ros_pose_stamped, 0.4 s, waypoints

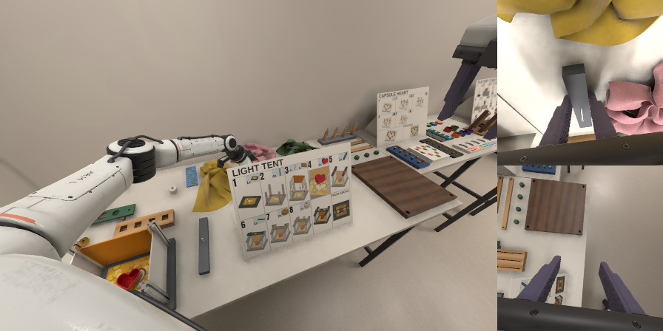R 604 -267 414, 20 -27 -94, -79 -61 0, 69. L 685 184 19, 37 -44 -82, 76 65 0, 29. Base. Head 22 41. Camera 148 31 568, 70 28 -66, 37 -93 0
right_pose: {position: {x: 0.6039, y: -0.2665, z: 0.4141}, orientation: {x: 0.883, y: -0.436, z: 0.154, w: 0.078}}
right_gripper: {position: 0.0691}
left_pose: {position: {x: 0.6851, y: 0.1844, z: 0.0191}, orientation: {x: 0.399, y: 0.866, z: -0.126, w: 0.273}}
left_gripper: {position: 0.0295}
base: {forward: 0.0000, left: 0.0000, turn_left: 0.000}
head: {pan: 0.383, tilt: 0.717}

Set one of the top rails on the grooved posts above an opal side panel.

left_pose: {position: {x: 0.6858, y: 0.1844, z: 0.0648}, orientation: {x: 0.399, y: 0.867, z: -0.125, w: 0.273}}
left_gripper: {position: 0.0000}
